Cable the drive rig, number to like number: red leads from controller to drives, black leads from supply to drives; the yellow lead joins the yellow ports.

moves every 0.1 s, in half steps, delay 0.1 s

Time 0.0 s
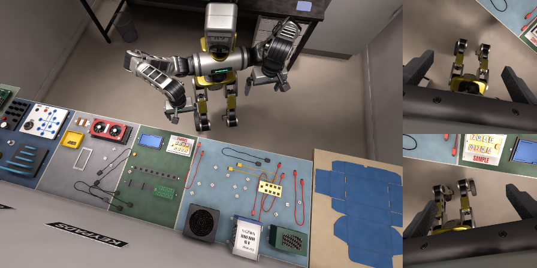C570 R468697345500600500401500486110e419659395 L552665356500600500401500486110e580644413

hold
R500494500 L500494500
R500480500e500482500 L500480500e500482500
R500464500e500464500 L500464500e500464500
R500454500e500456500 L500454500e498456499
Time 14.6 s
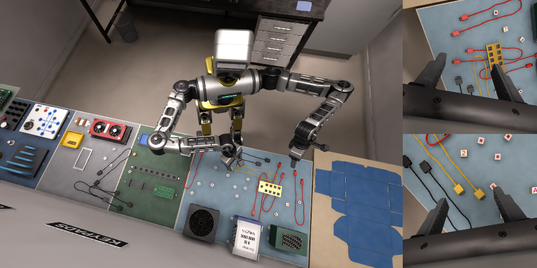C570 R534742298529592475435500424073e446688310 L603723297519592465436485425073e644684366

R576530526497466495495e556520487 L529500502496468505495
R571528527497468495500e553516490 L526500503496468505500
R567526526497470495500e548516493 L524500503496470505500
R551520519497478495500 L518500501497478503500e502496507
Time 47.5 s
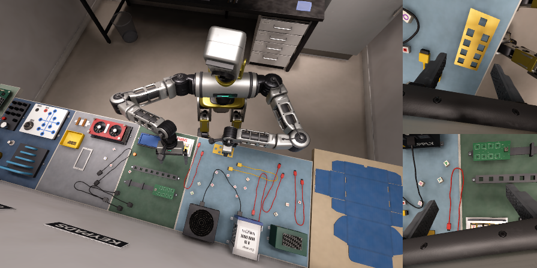C570 R455720295498590456400500505110e398685359 L523752321499600497514504599073e595697314

R507502496 L531478474491464502503
R507502496 L531478474491464502500
R507502496 L533478472491464504503
R507502496 L533478472490464505500e535482516
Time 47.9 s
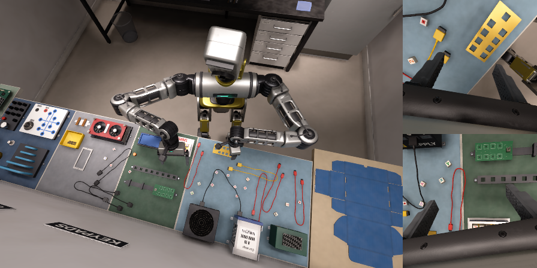C570 R457721295498590457400500505110e399685357 L529747315499600490487510599079e602694316

R507502498 L533478474490464505504
R505502497 L533480474492464506500
R507502496 L533478472492464506503
R508502494 L531478472492464506500
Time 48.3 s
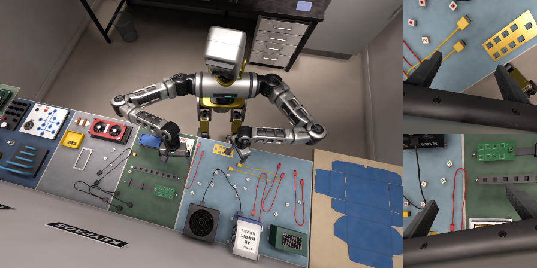C570 R458721294498590457400500505110e400684356 L537742309499599483460515590086e609691320

R507502496 L531478474491466508503
R505502497 L533478474491466508500
R507502496 L533478474491464508504
R507502496 L531478472491464510500
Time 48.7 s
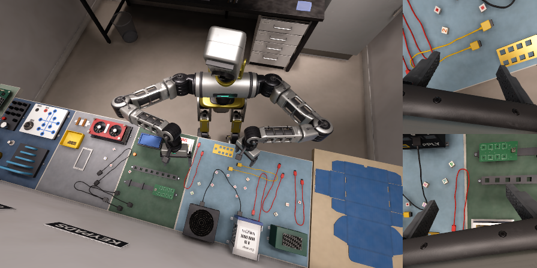C570 R460721293498590457400500505110e401684354 L544737303499597476436517575092e616689324

R507502496 L533478472491466510503
R507500496 L533478474491466510500
R507500496 L533478474490466512503
R507502496 L533478474490466512500
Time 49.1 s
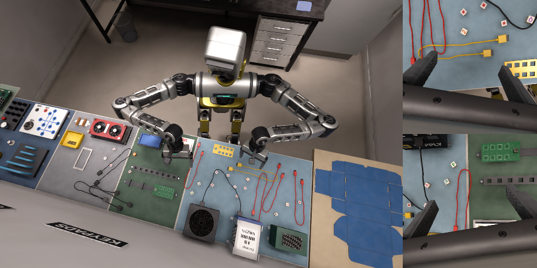C570 R462722292498590457400500505110e402684352 L551732297499595469417516554099e622689328

R507502496 L533478474490466512504e521494521
R506502495 L531478472492466514500e522490523
R505502497 L531478474492466514503e521496521
R507502498 L531478474492468514500
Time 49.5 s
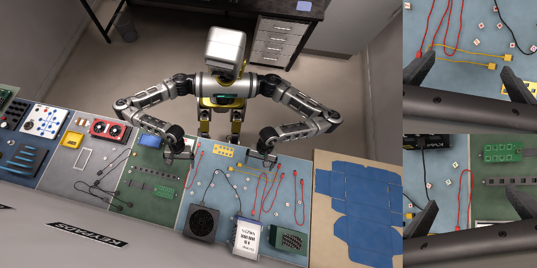C570 R463722291498590457400500505110e403684351 L558728291498593463405510529106e627688333

R507502496 L530480475492470512500
L522484481493478510500
R502500499 L514488487496486507500
L507494496499492504500
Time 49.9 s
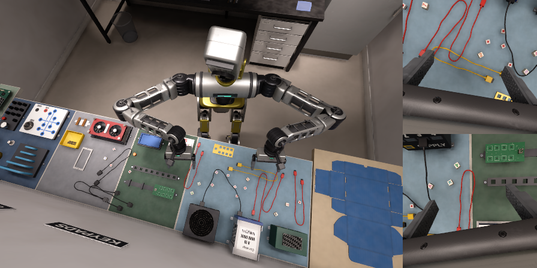C570 R464723290498590457400500505110e404684350 L564723286498590457400502508109e630688336

hold
hold
hold
B498500503
B493500511
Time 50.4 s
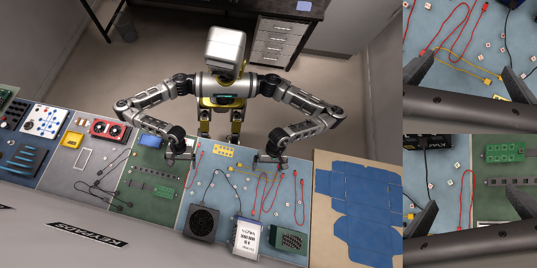C570 R465723290498590457400500505110e404684349 L565722286498590456400500504109e631688337

L500500500 B486500523
R502498501 L501500502 B479499535
R504498501 B473499546
L501500502 B467498556
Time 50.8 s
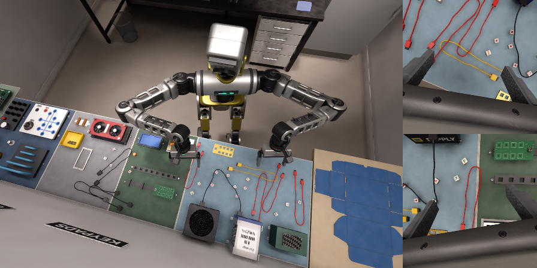C570 R472723292501590457400500499110e407684347 L572723294501590456400500498109e635688350

R502500501 B462498563
L501498502 B459498569
B457497574
B455496576
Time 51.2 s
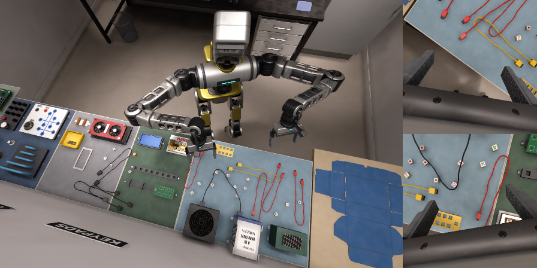C570 R493723301509590457402500480110e419684343 L591723322509590457402500479109e642688389

B455497576
B456497574
B459497571
B462497565
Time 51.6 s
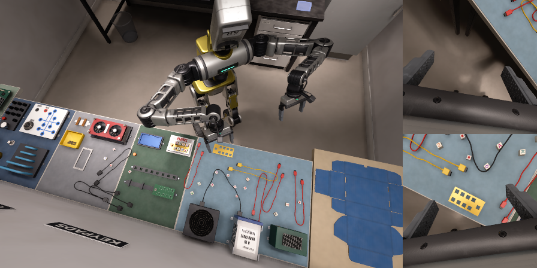C570 R516723317518590461409500458110e434684341 L606723361519590460410500457109e640688437

B466498557
B471499548
B478499538
B485500527
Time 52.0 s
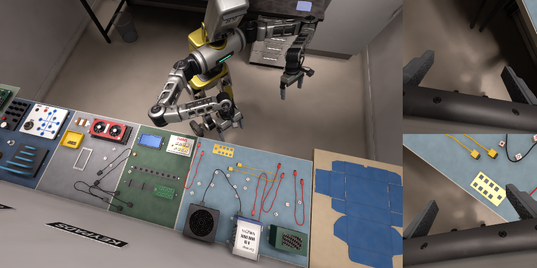C570 R530723333525590464418500442110e445684342 L611722392526590464419500442109e631688473

R499502498 L499502496 B492500515
R499500498 L499502496 B499500505
R499500498 B507500503
B515500508
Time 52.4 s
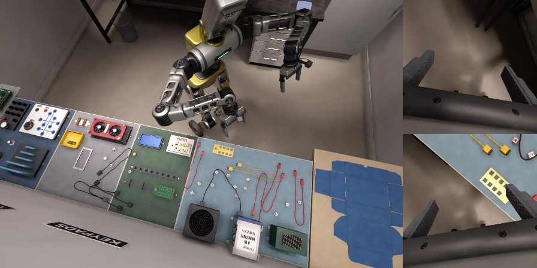C570 R533722338527590466422500438110e449684342 L612723401527590466422500437109e627688483

B524500514
B532501518
B539501522
L502500501 B545501526
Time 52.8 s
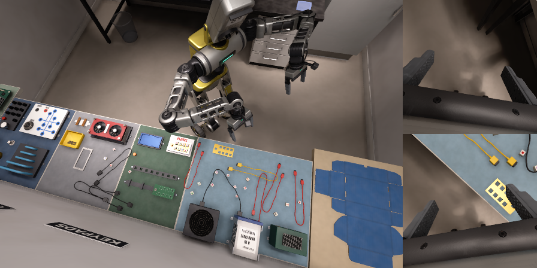C570 R544722332528590467424500435110e459684333 L620723397529590467425500434109e632688480

L502500501 B551501530
B557502533
B561502535
B565502537
